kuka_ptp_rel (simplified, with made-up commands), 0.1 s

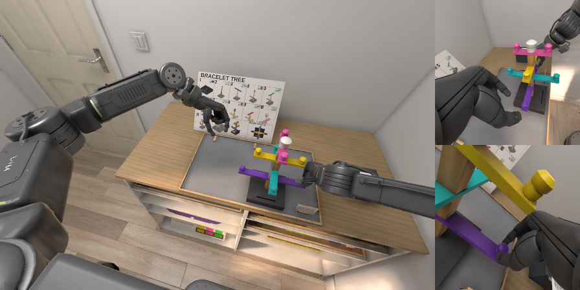R joints 85 51 -114 113 31 -57 89, 522 -188 136, 5 1 -100, 100 -1 4, 8, tips 13 24 104, 13 52 106, 5 38 53, -8 36 47, -18 35 43. L joints 76 48 -74 90 115 -63 -6, 523 119 297, -38 -32 -87, -64 77 0, 18, tips 13 -18 105, 13 -61 105, 5 -37 62, -8 -34 55, -18 -33 50. Torso joints 804. Base. Camera 131 20 673, 65 17 -74, 26 -97 0

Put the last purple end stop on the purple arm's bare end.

R: PTP_REL {A1 0.14, A2 0.07, A3 0.05, A4 0.10, A5 0.17, A6 -0.06, A7 -0.13}
R: GRIP(6.6)
R: SET_thumb({thumb_x -0.5, thumb_y -3.1, thumb_z 0.5})
R: SET_index({index_x -0.5, index_y 3.6, index_z 1.0})
L: GRIP(18.6)
